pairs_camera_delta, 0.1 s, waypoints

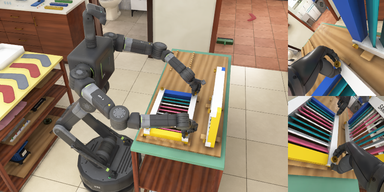R 234 211 1472, 3 78 63, 53 -54 65, 29, tips 15 25 124, 23 69 126, 7 69 125, -10 40 66, -22 39 60. L 341 -22 1757, 3 78 62, -61 50 -61, 28, tips 15 -26 124, 23 -68 125, 6 -69 125, -10 -40 66, -22 -39 59. Base. Camera 1171, -3 -78 -63

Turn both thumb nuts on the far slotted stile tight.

R: position x=+0 y=-1 z=+1 rotation rx=-0.7 ry=-10.4 rz=-8.7 grip=-1 thumb thumb_x=+0 thumb_y=+0 thumb_z=+0 index index_x=+1 index_y=+0 index_z=+0 middle middle_x=+0 middle_y=-1 middle_z=+0 ring ring_x=+0 ring_y=+0 ring_z=+0 little little_x=+0 little_y=+0 little_z=-1 | L: position x=-1 y=-1 z=-1 rotation rx=+0.0 ry=-10.2 rz=-8.1 grip=-1 thumb thumb_x=+0 thumb_y=+0 thumb_z=+0 index index_x=+1 index_y=+0 index_z=+0 middle middle_x=+0 middle_y=+0 middle_z=+0 ring ring_x=+0 ring_y=+1 ring_z=-1 little little_x=+0 little_y=+0 little_z=-1 | base forward=+0 left=+1 turn_left=+0.0
